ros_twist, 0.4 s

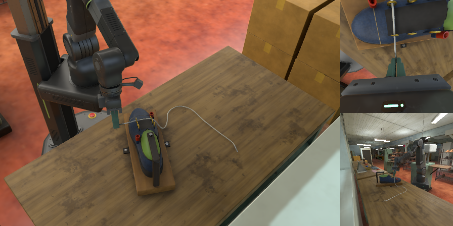R 357 -360 87, 12 -23 -97, 45 -85 26, 3. Camera 699 -1028 946, -16 66 -74, 96 27 3

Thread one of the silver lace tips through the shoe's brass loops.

twist: {linear: {x: -0.157, y: -0.088, z: -0.104}, angular: {x: 0.44, y: 0.22, z: 0.00}}
gripper: {position: 0.000}
